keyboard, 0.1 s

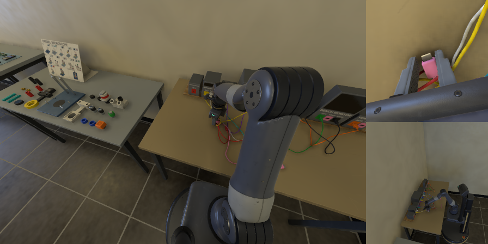R 192 574 448, 7 100 -4, 55 0 84, 27. Base. Camera 593, 0 79 61, 100 0 0

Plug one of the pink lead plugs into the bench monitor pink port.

> a6 r2 w4
